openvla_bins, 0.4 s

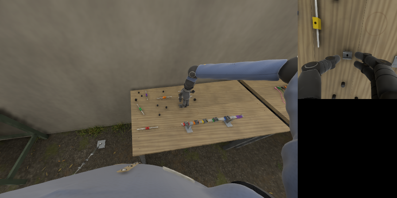R 320 39 971, 1 64 77, 19 76 -63, 41, tips 0 -32 176, 15 31 178, -15 31 178. Base. Camera 829, 0 -64 -77

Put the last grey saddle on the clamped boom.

128 133 132 128 128 128 68 128 128 128 128 128 128 128 128 128 128 128 128
